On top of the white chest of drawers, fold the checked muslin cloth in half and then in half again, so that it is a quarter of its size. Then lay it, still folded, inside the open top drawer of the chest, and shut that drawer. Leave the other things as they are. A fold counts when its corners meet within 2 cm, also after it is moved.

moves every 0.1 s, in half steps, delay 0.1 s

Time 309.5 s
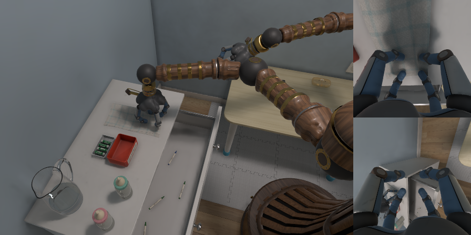C553 R553721493437576518532546417060t500460679i540500679m500540679r460500679e701661500 L468748438500600499456501590060t500539678i540500679m500460679r461500678e573671435

L500506502t500505501i503500500m500497500r495500501
L500506500t500511500i509500500m500490499r488500501
L500506500t500513500m500489499r487500501
L500506500t500511500i506500500r488500501
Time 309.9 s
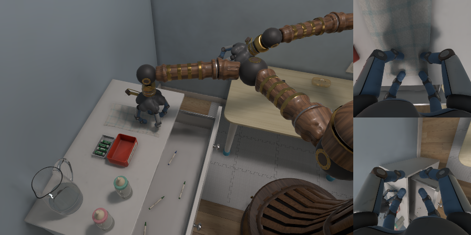C553 R553721493437576518532546417060t500460679i540500679m500540679r460500679e701661500 L467749438500600499456501590070t500545679i544500679m500456678r457500678e573671435

L500506498m500497500r490500501
L500506498t500503500i499500500r496500501
L500506498t500493499i490500498m500510498r509499498
Lt500483495i479500493m500522493r523499493
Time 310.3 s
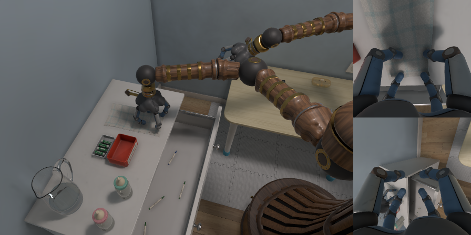C553 R553721493437576518532546417060t500460679i540500679m500540679r460500679e701661500 L467749437500600499456500590082t500552678i547500678m500450678r451501678e572671435

Lt500475491i469500486m500532487r533499486
Lt500482494i477500490m500523491r525500490
Lt500494500i494500499m500506500r507500499
L500500502t500503504i506500506m500493506r494500506
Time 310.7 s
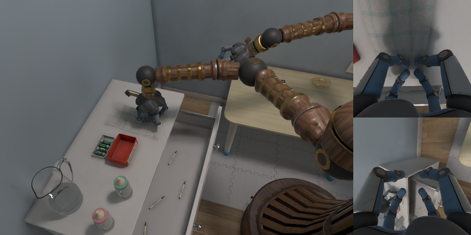C553 R553721493437576518532546417060t500460679i540500679m500540679r460500679e701661500 L467749437500600499456501590032t500530671i520500668m500478668r480500667e572672435

Lt500515507i525500511m500477510r474500511
Lt500518506i527500509m500475508r473500509
Lt500514503i521500505m500481505
Lt500508502
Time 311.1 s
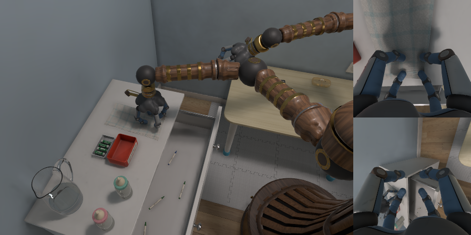C553 R553721493437576518532546417060t500460679i540500679m500540679r460500679e701661500 L467749437500600499456501590059t500541678i538500677m500461677r463500677e572672435

Lt500505501i506500501r493499501
L500502502t500499500i498500500m500503500r501499500
L498484500501500506500t500496500i496500500m500505500r504499500
L496466499504498513500t500495500i495500500r504500500
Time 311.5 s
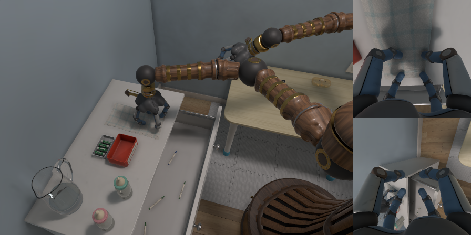C553 R553721493437576518532546417060t500460679i540500679m500540679r460500679e701661500 L467748436499600499456500590072t500546679i547500679m500454679r455500679e572671435

L492468497507496521500t500495500i495500500m500505500r504500500
L487482492508496527500t500499500i499500500m500501500r500501500
L485492492509496532500t500491497i486500496m500514496r513500496
L485496492509498532500t500499500i498500500m500501500r501500500e542520504
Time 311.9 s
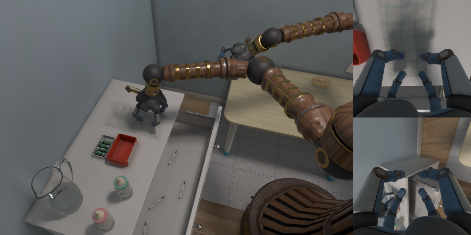C553 R553721493437576518532546417060t500460679i540500679m500540679r460500679e701661500 L464742435482598505455487588063t500541679i542500679m500459679r459500678e580672437

L485496492509498532500t500494498i492500497m500508497r508500497e540522502
L487494492510496530500t500503502i504500502m500495502r496500502e537530497
L493498495505496519500
hold
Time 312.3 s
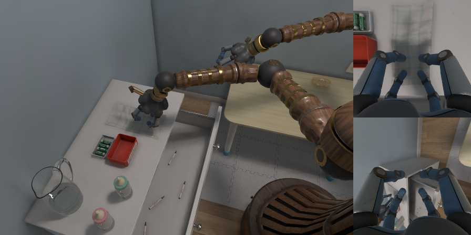C553 R553721493437576518532546417060t500460679i540500679m500540679r460500679e701661500 L460740433461591511457471586054t500538678i537500677m500464677r464500677e592677438

hold
hold
hold
L508520499
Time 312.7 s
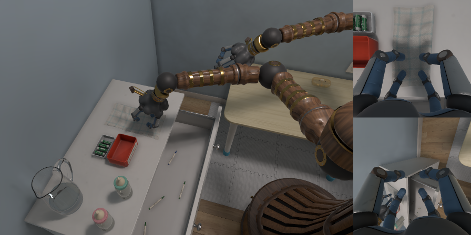C553 R553721493437576518532546417060t500460679i540500679m500540679r460500679e701661500 L460740433459591511457470585059t500539679i539500679m500461679r461500679e593679438

L513536496500502500500
L508534497
L504522501
L510510501
